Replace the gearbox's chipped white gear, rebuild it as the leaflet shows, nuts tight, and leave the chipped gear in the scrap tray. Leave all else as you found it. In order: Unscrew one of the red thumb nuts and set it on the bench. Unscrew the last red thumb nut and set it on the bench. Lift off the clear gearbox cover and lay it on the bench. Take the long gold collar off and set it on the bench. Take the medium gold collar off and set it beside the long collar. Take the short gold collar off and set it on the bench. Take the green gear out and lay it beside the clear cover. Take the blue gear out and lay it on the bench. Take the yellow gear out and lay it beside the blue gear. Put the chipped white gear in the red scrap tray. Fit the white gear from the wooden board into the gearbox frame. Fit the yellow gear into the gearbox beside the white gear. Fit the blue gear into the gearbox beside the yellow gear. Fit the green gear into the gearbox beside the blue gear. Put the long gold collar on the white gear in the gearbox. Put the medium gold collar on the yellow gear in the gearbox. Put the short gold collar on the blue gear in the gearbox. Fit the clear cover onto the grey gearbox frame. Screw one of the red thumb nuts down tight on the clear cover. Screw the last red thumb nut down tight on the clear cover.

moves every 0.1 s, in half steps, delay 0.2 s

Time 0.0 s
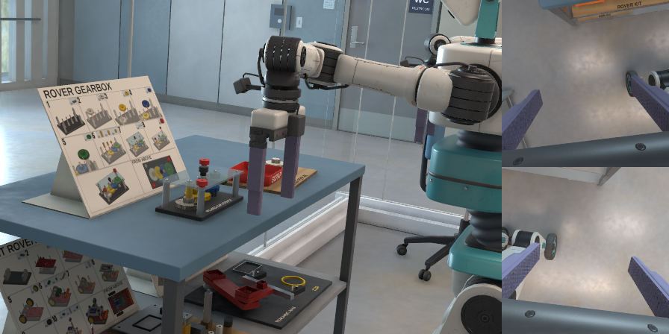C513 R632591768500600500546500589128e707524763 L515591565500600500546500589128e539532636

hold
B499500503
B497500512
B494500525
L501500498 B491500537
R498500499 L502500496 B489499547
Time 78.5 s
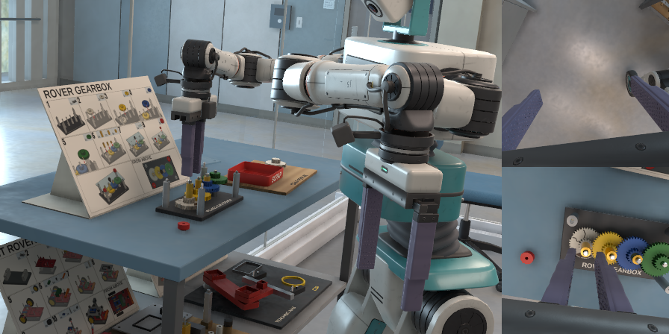C513 R473601649500600500541500591028e500547718 L551591478500600500474500597128e521532546

R499544502
R499550502
R500542500
R500526500
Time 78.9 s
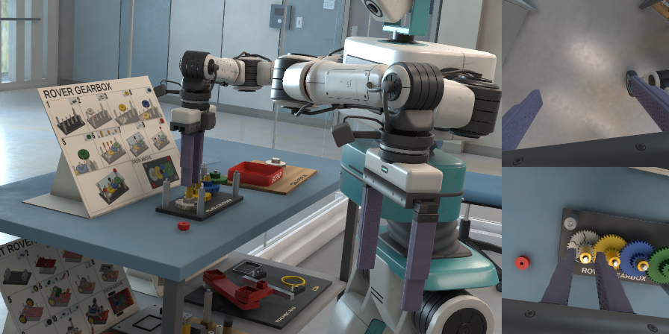C513 R473608650500600500541500591028e500549719 L551591478500600500474500597128e521532546

R500512500
hold
hold
R500500500500500500472
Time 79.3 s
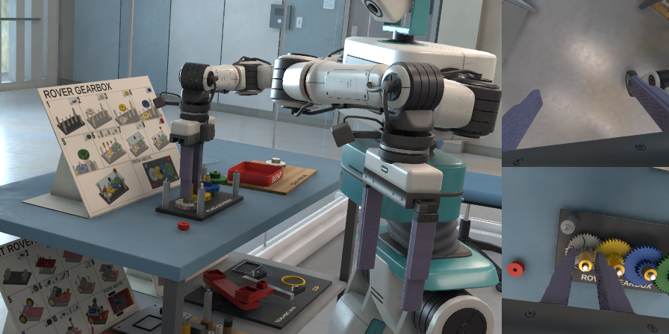C513 R473613650500600500541500591028e501552719 L551591478500600500474500597128e521532546

hold
hold
hold
hold
hold
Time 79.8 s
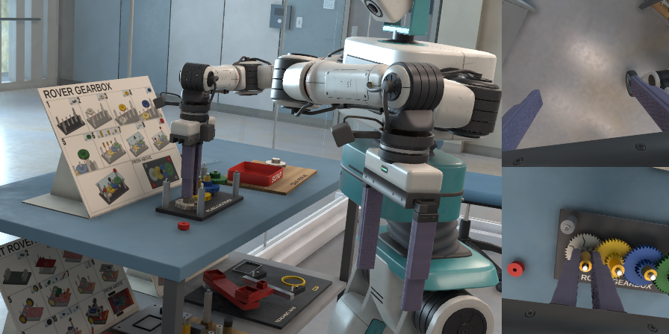C513 R473613650500600500541500591015e501552719 L551591478500600500474500597128e521532546

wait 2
R500488500
R500474500
R500458500
R500444500
R500440500
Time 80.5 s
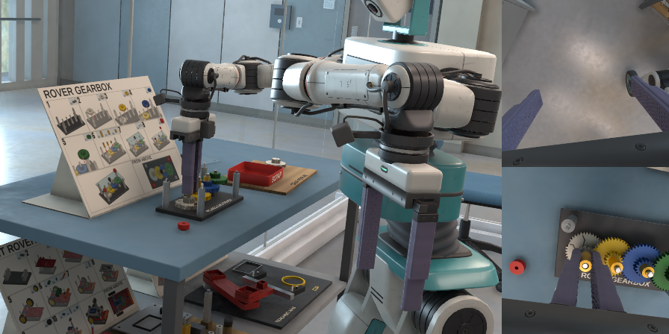C513 R473611650500600500541500591015e501551719 L551591478500600500474500597128e521532546

R498442495
R490448477
R479460453e470466453
R468484432e464466434
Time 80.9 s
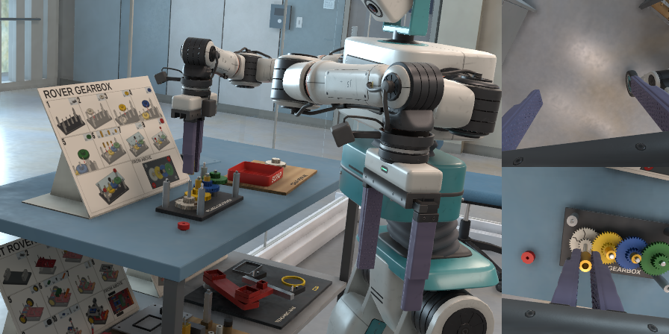C513 R473598649500600500541500591015e499546718 L551591478500600500474500597128e521532546

R461510419
R465542425
R471570442
R483588468
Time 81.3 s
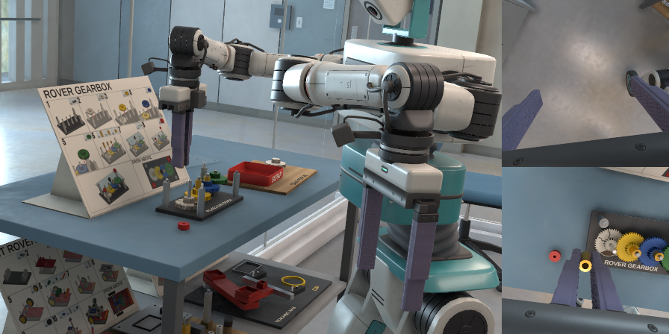C513 R466594635501600501541499591015e492541704 L551591478500600500474500597128e521533546

R493594487
R499582497
R500564500
R499544502
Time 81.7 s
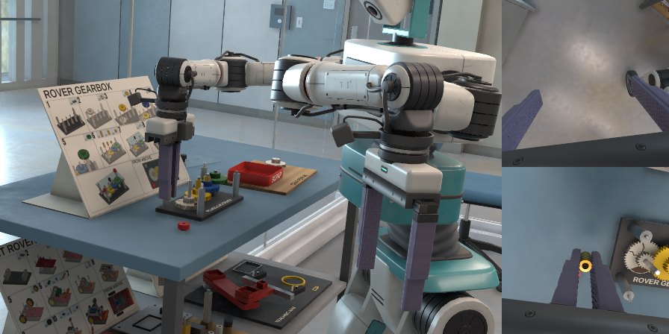C513 R462612627501600500541499591015e490549696 L551591478500600500474500597128e521533546

R500528500500500500513
R500514500
hold
hold
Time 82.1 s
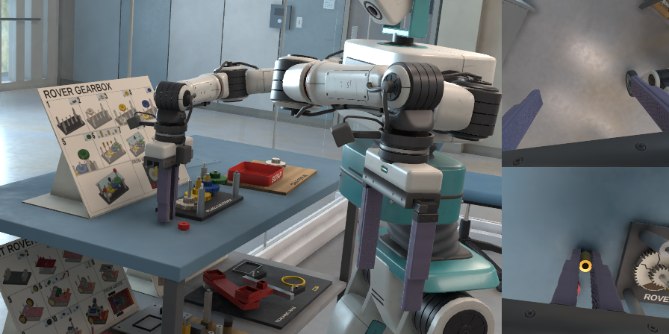C513 R462622627500600500541500591015e491554696 L551591478500600500474500597128e521533546

hold
hold
R500484500
R500464500
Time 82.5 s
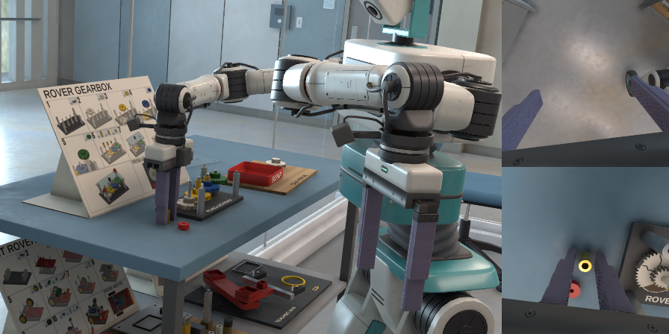C513 R462623627500600500541500591028e491554696 L551591478500600500474500597128e521533546

R500436500
R502416505
R509410518
R517416536
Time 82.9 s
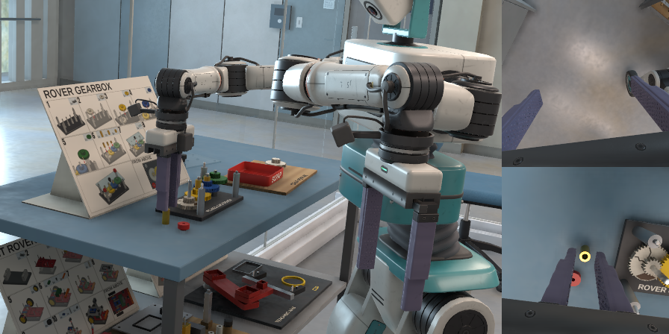C513 R462612627500600500541500591028e491550697 L551591478500600500474500597128e521533546

R529436558
R536458578
R541480587
R540498588
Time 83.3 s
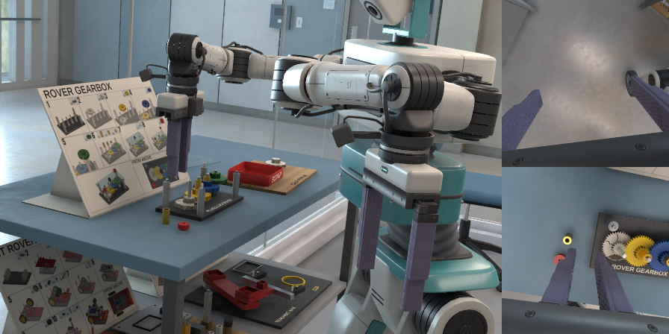C513 R467596637499600500541501591028e492543704 L551591478500600500474500597128e521533546

R539514581
R533524567
R519528541
R507528517
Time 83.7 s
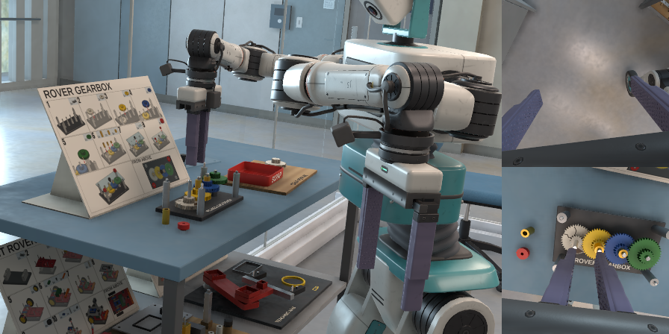C513 R475596655499600500541501591028e502543723 L551591478500600500474500597128e521533546

R501518503
hold
hold
hold
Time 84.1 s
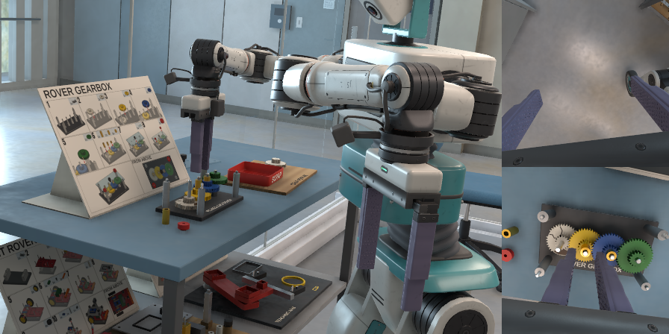C513 R477601659500600500541500591028e506545728 L551591478500600500474500597128e521533546

R500512500
R500524500
R500536500
R500542500
R500534500
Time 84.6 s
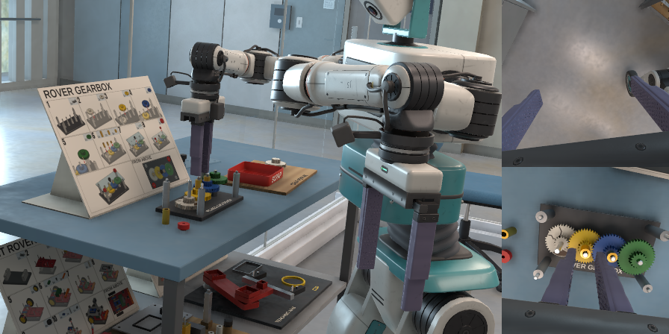C513 R477603659500600500541500591028e506546728 L551591478500600500474500597128e521533546

R500522500
hold
hold
R500500500500502500472
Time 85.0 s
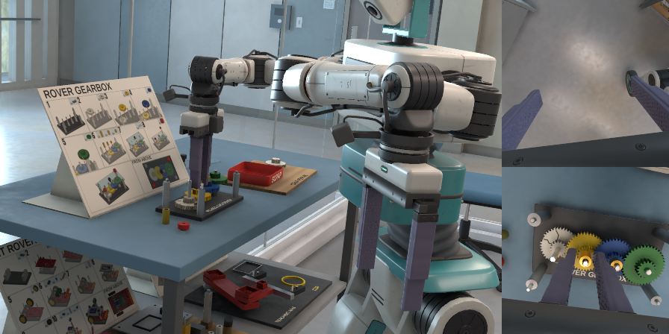C513 R477611659500600500541500591028e507548728 L551591478500600500474500597128e521533546

hold
hold
hold
hold
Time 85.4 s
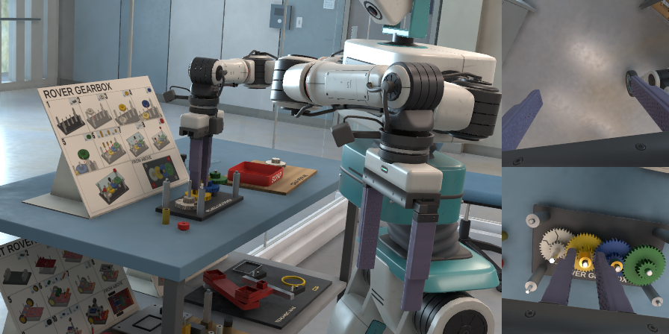C513 R477611659500600500542500591028e507548728 L551591478500600500474500597128e521533546

hold
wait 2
R500480500
R500456500
R500434500
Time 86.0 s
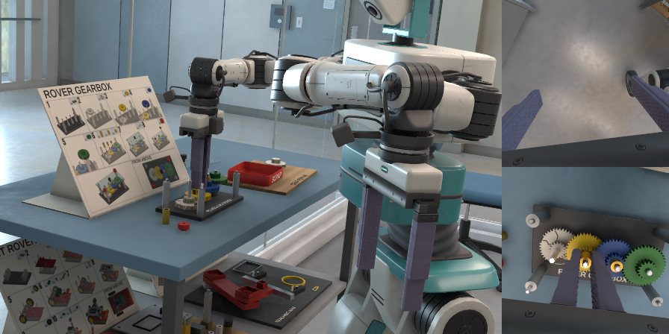C513 R477611659500600500542500591015e507548728 L551591478500600500474500597128e521533546

R497426496
R482436482e480472478
R464454465500500500500
R447482445
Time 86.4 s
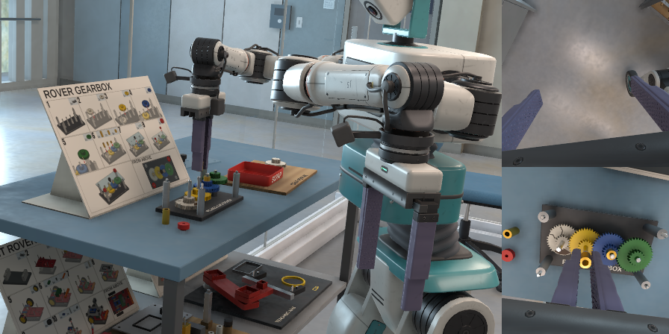C513 R477598659500600500542500591015e506544727 L551591478500600500474500597128e521533546

R436504433
R430516430
R431526433
R439546439
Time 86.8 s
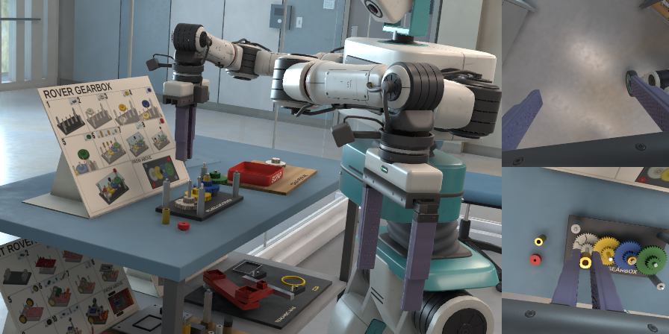C513 R466593648501600500542499591015e497542714 L551591478500600500474500597128e521532546

R450566449
R467584469
R481592485
R492580494
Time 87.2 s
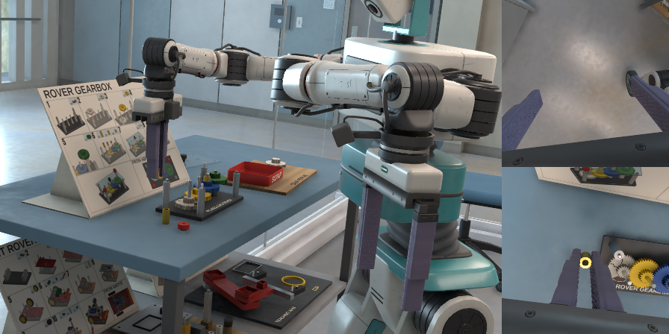C513 R453602634501600500542499591015e491545698 L551591478500600500474500597128e521532546

R498562499
R500542500
R499528502500500500513
R502514501
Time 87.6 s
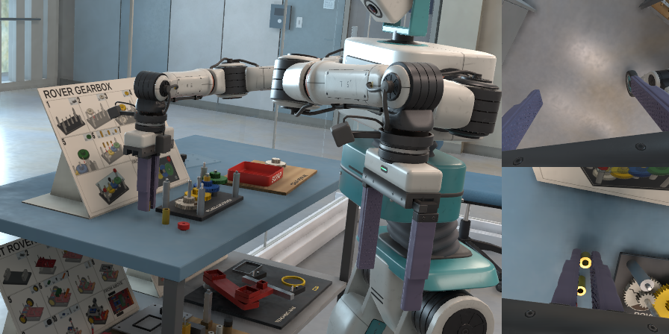C513 R451619632500600500542500591015e491552696 L551591478500600500474500597128e521532546

hold
hold
hold
hold
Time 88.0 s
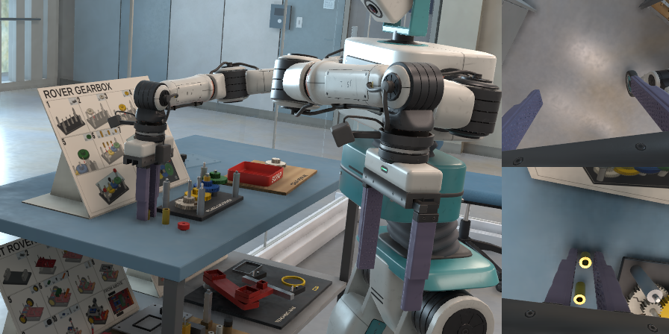C513 R451623632500600500542500591028e491554696 L551591478500600500474500597128e521532546

R500484500
R500462500
R501434503
R505412507
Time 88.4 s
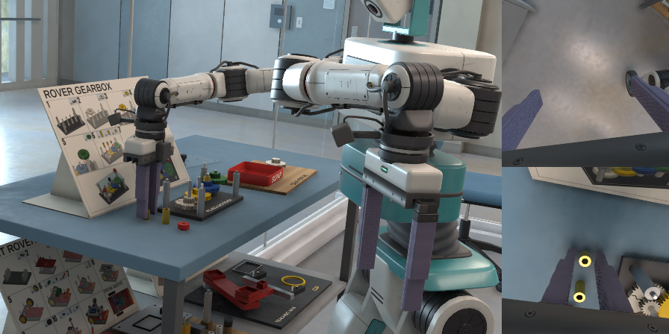C513 R451620632500600500542500591028e491553696 L551591478500600500474500597128e521532546

R518404518
R530412534
R543432552
R554452564
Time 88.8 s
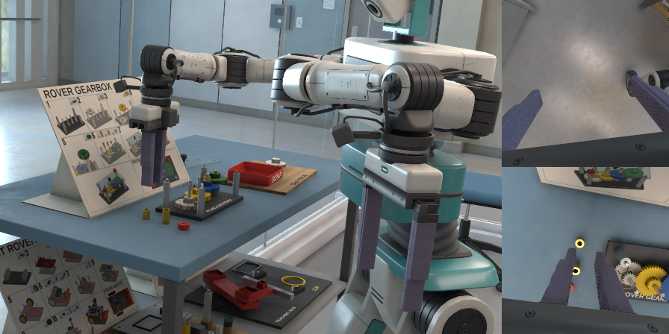C513 R454602635500600500542500591028e491546699 L551591478500600500474500597128e521532546

R563472573
R566488577
R567498580
R568504578
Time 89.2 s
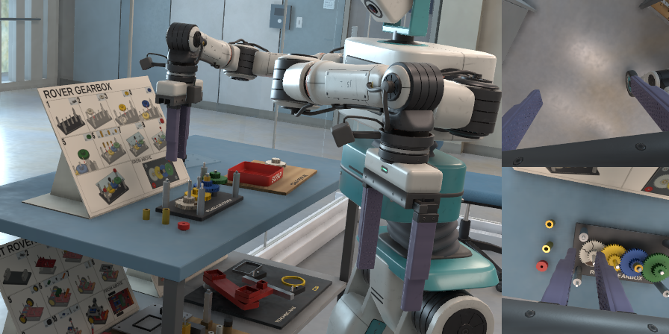C513 R466592650499600500542501591028e497542714 L551591478500600500474500597128e521532546

R559522569
R548540554
R528542533
R510534512
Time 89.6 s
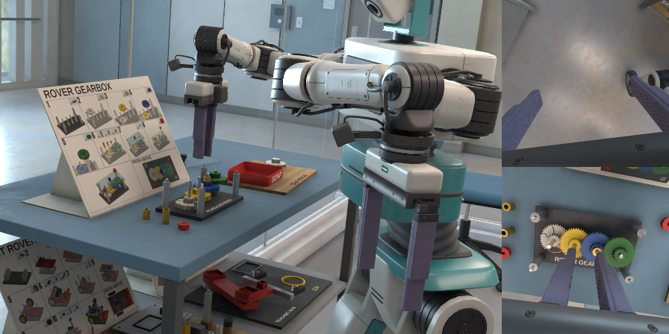C513 R479595666499600500542501591028e509542731 L551591478500600500474500597128e521532546

R501520503
hold
hold
hold
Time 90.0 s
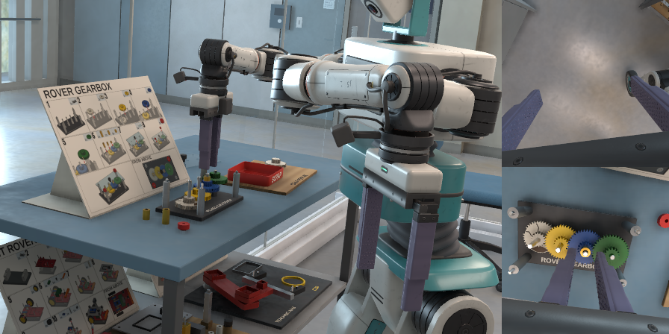C513 R481601669500600500542500591028e514544736 L551591478500600500474500597128e521532546

R501516498
R500534500
R500536500
R500528500
R500516500
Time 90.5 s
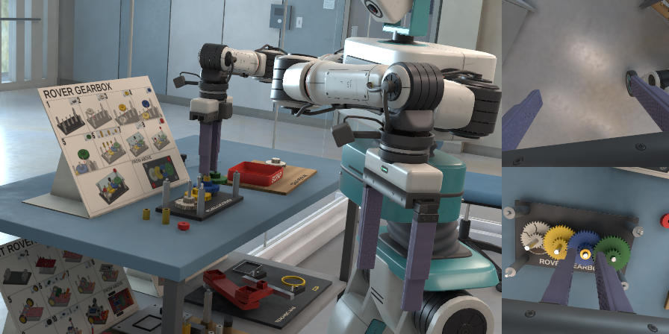C513 R481605669500600500542500591028e514545736 L551591478500600500474500597128e521532546

hold
hold
R500500500499500502472
hold
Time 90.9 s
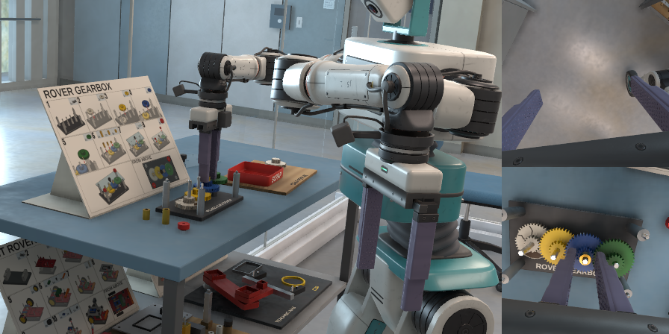C513 R482609669500600500542500591028e515546736 L551591478500600500474500597128e521532546

hold
hold
hold
hold
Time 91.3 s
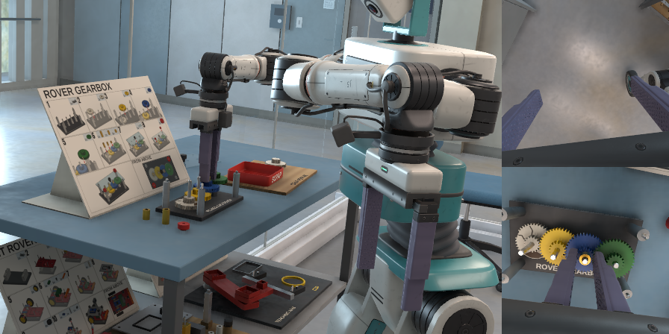C513 R482609669500600500542500591015e515546736 L551591478500600500474500597128e521532546

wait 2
R500486500
R500472500
R500458500
R501446503
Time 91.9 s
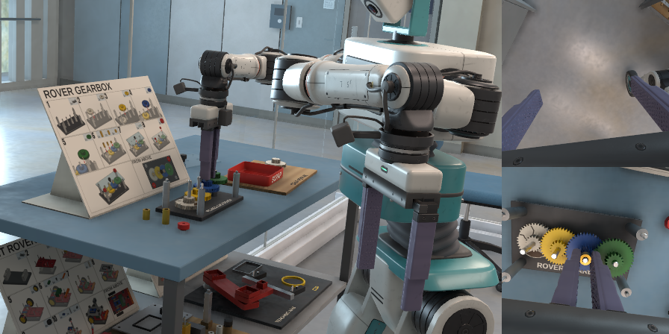C513 R481607669499600500542501591015e515546736 L551591478500600500474500597128e521532546

R511446522
R522454545
R532474568
R538496583501500498500
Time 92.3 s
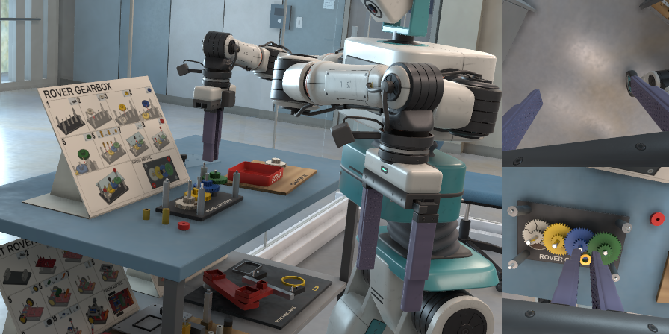C513 R483596672499600500542501591015e516543737 L551591478500600500474500597128e521532546

R540510588
R539520586
R535544572e589492533
R525568556e570496521
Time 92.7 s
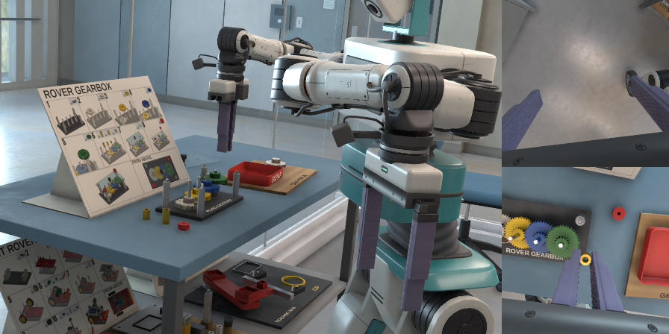C513 R491595690499600499542501591015e533540748 L551591478500600500474500597128e521532546

R514584534e539498511
R506588514e510500503
R503576504
R500556500
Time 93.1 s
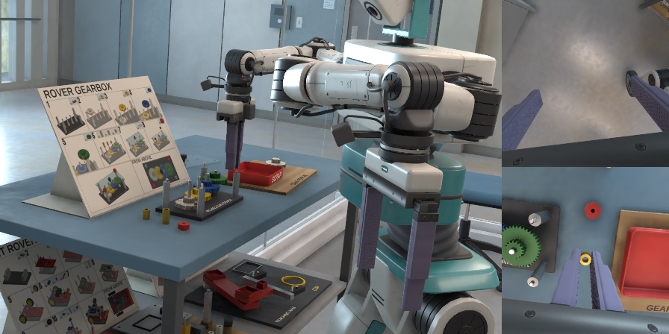C513 R496611701500600500542500591015e549538753 L551591478500600500474500597128e521533546

R500538500
R500526500500500500513
R500514500
R500504500
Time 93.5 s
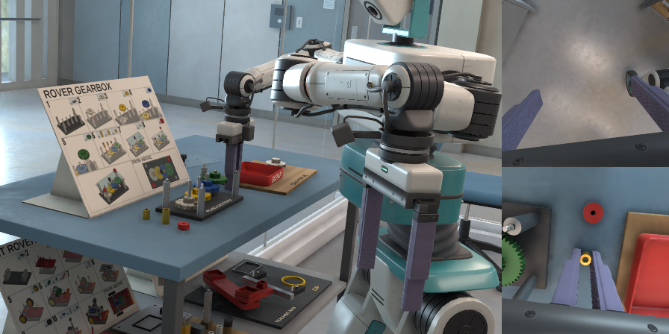C513 R496622701500600500542500591015e548539753 L551591478500600500474500597128e521533546

hold
hold
hold
hold
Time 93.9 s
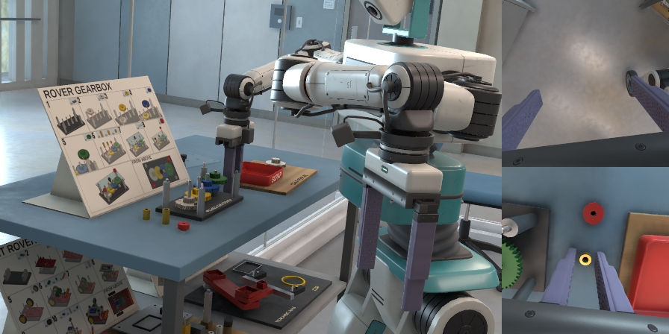C513 R496624701500600500542500591028e547539753 L551591478500600500474500597128e521533546

hold
R500484500
R500464500
R500438500
R499418497
R494412486
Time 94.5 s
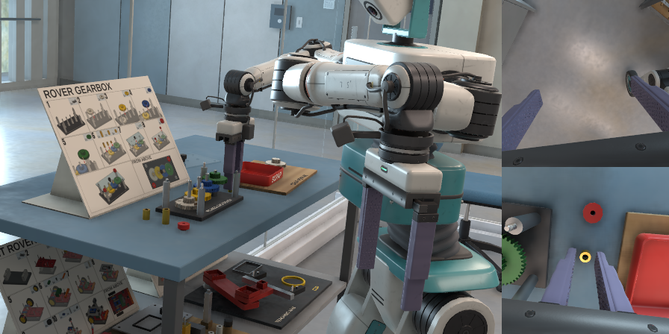C513 R496620701500600500542500591028e548538753 L551591478500600500474500597128e521533546

R485418468500500500506
R473442443
R464470422
R462492417
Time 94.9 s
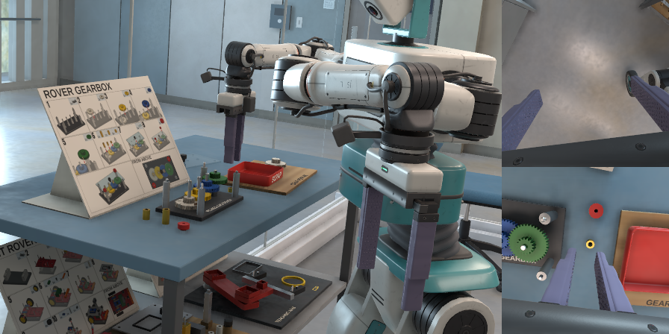C513 R494601698499600500542500591028e546538753 L551591478500600500474500597128e521533546

R466504426e417510459
R479516453e452500475
R492522480e485504490
R498514495
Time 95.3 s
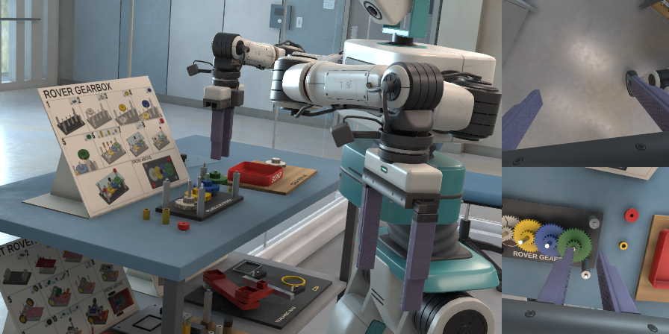C513 R487598681500600500542500591034e525542744 L551591478500600500474500597128e521533546

hold
R500502500
hold
hold
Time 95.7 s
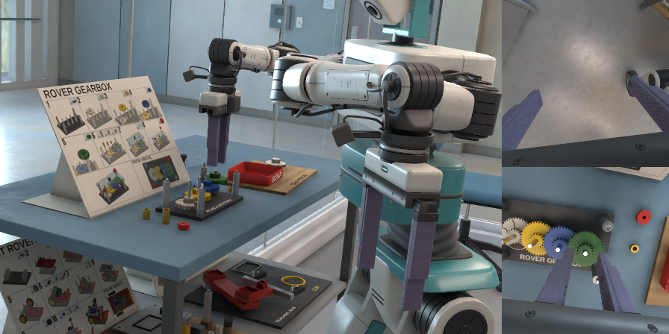C513 R486601678500600500542500591034e523542743 L551591478500600500474500597128e521533546

hold
R500518500
R500534500
R498536499
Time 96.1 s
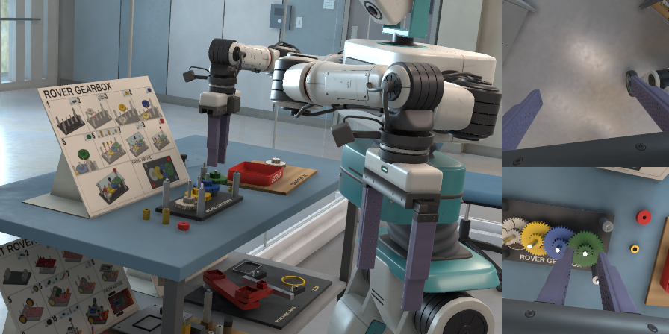C513 R486601678500600500542500591034e523542743 L551591478500600500474500597128e521533546

R500528500
R500516500
R500506500
hold
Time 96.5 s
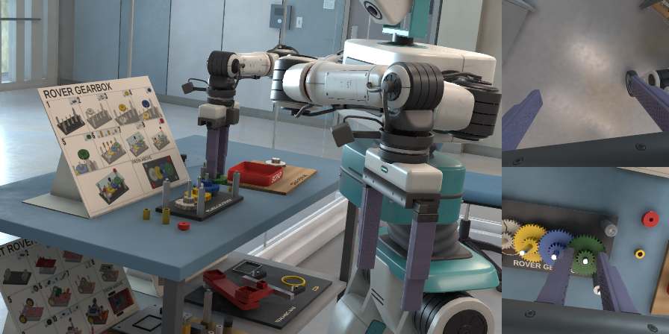C513 R486609678500600500542500591034e524544743 L551591478500600500474500597128e521533546

R500500500500500500466
hold
hold
hold
hold
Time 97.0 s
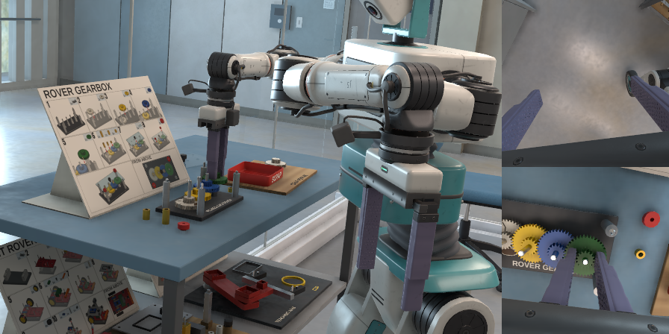C513 R486609678500600500541500591022e524544743 L551591478500600500474500597128e521533546

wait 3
R500478500
R500454500
R500436500
R500428504
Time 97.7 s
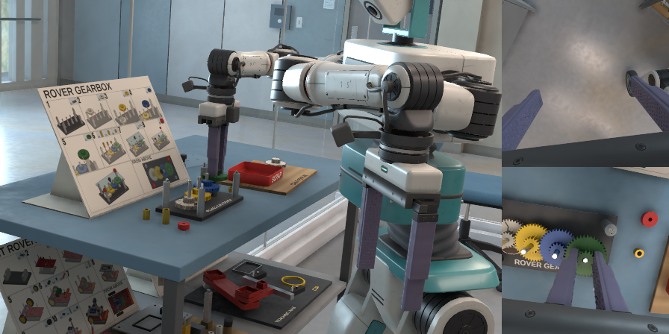C513 R486606678500600500542500591021e524544743 L551591478500600500474500597128e521533546

R499438529
R496454556501502498500
R492478584500504500500
R490500601500504500500
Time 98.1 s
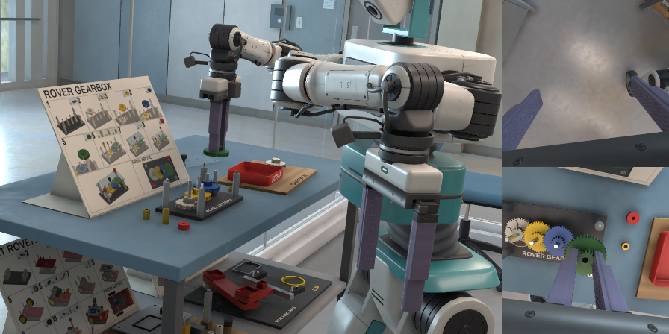C513 R485592683500600500542500591021e524541744 L551591478500600500474500597128e521533546

R489510607500506500500
R489510607
R489508607502504501500
R491508608503506499500
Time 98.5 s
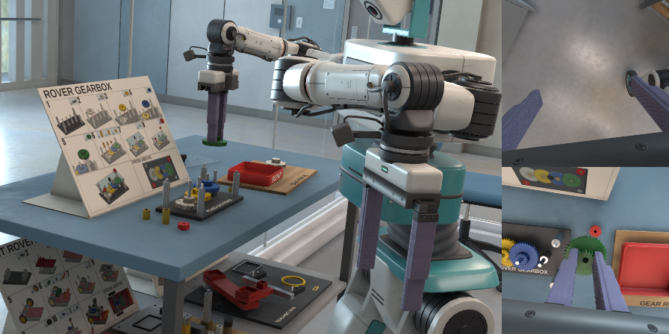C513 R483591705500600499545501589021e539539751 L551591478500600500474500597128e521533546

R491510608502506501500e537498510
R490514605502504501500e530502507
R489528598502504501500
R492550588502504501500
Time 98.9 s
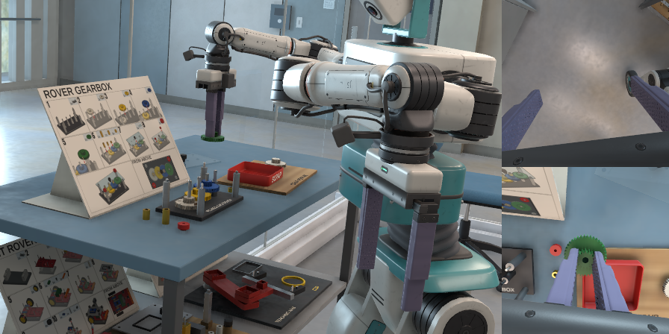C513 R481593729500600499548501588021e550538754 L551591478500600500474500597128e521533546

R495576563
R496590538502502501500
R498584517
R498570504
